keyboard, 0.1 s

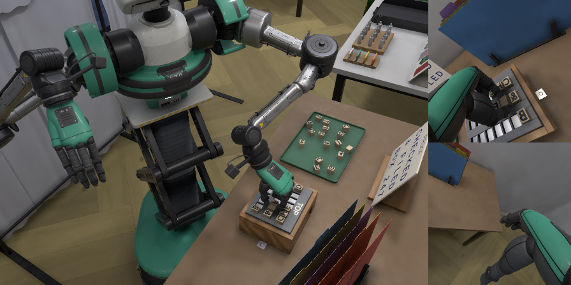R -291 589 561, 0 100 -1, 48 -1 -88, 96, tips 15 -12 123, 21 106 124, 4 106 125, -13 107 122, -28 104 102. L 118 852 621, -5 100 0, -85 -4 53, 7, tips 16 -31 124, 16 -61 126, 7 -45 63, -10 -43 56, -22 -42 51. Base. Camera 954, -3 70 72, 100 5 0

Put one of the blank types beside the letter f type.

L> f1 s1 x7 thumb -1 2 0 index 0 -1 0
